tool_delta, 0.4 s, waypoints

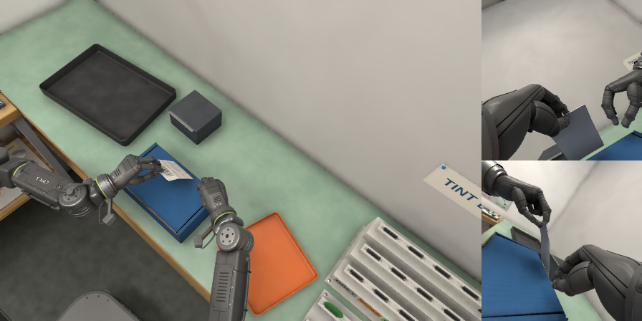R -46 851 383, -32 80 50, -23 -58 78, 4, tips 13 31 105, 18 47 105, 3 48 105, -10 48 102, -23 50 92. L -157 790 411, 76 54 37, -37 82 -44, 0, tips 13 -36 102, 19 -45 105, 5 -45 103, -8 -36 47, -18 -35 43. Base. Camera 981, 7 87 49, 100 -7 0

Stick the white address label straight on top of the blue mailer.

R507510511t500500500i500500500m500500500r500500500l500500500 L497525508500496500500t501492497i499504498m500504498r500500500l500500500 B500500500
